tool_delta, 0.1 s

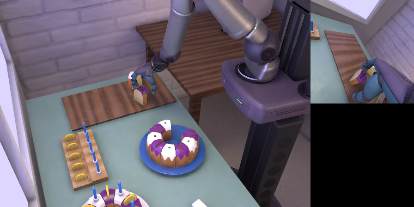R -47 837 1072, 2 100 3, -84 0 54, 75, tips 15 2 125, 24 91 125, 6 91 126, -10 40 66, -22 39 59. Base. Camera 945, 0 65 76, 100 0 0

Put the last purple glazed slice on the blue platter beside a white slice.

R488521503501501523501t500500500i500500500m500500500r500501500l500500500 B500500500
